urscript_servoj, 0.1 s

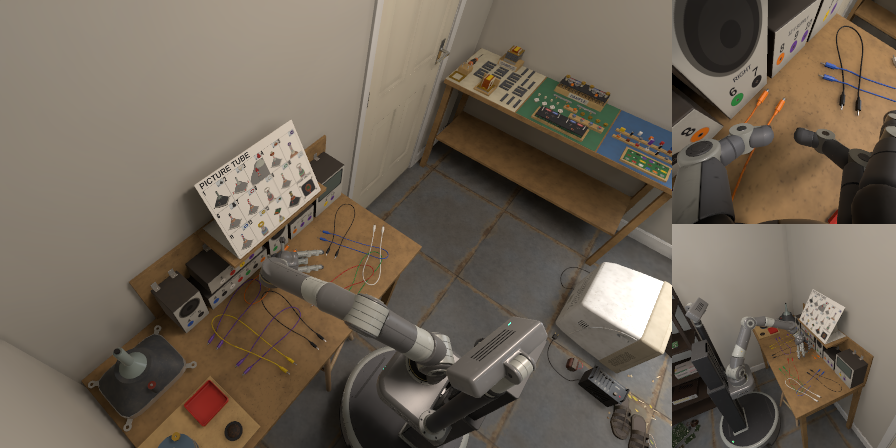R joints -42 38 -36 91 -43 58 159, 713 6 77, 31 -61 -73, -82 -56 12, 24, tips 0 -25 158, 30 125 157, 0 22 160, -30 125 157. Torso joints 532. Camera 117 593 1460, 33 -49 -81, -77 -63 7
servoj([-0.7400, 0.6673, -0.6260, 1.5875, -0.7512, 1.0135, 2.7822])
rq_move(214)
set_thumb([0.000, -0.025, 0.158])
set_index([0.030, 0.125, 0.157])
set_middle([0.000, 0.022, 0.160])
set_ring([-0.030, 0.125, 0.157])
set_torso([0.532])

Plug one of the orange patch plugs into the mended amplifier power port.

servoj([-0.7312, 0.7143, -0.6301, 1.5468, -0.7414, 1.0417, 2.8032])
set_middle([0.000, 0.023, 0.160])
